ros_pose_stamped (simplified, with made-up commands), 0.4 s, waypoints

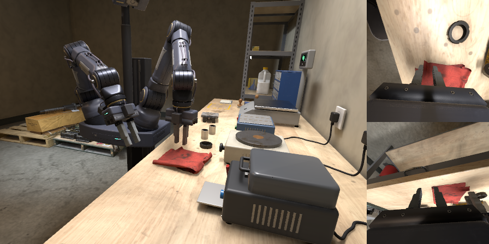R 469 324 72, 13 49 -86, -98 19 -4, 31. L 334 448 43, 0 0 -100, 19 98 0, 24. Camera 1036 672 321, -92 -28 -27, -30 95 3
right_pose: {position: {x: 0.4688, y: 0.3239, z: 0.0720}, orientation: {x: -0.619, y: 0.741, z: 0.152, w: 0.212}}
right_gripper: {position: 0.0309}
left_pose: {position: {x: 0.3336, y: 0.4482, z: 0.0431}, orientation: {x: -0.095, y: -0.995, z: 0.000, w: 0.000}}
left_gripper: {position: 0.0237}

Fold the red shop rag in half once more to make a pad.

right_pose: {position: {x: 0.4684, y: 0.3247, z: 0.0720}, orientation: {x: -0.616, y: 0.745, z: 0.148, w: 0.209}}
left_pose: {position: {x: 0.3303, y: 0.4488, z: 0.0177}, orientation: {x: -0.089, y: -0.996, z: 0.000, w: 0.000}}
left_gripper: {position: 0.0236}
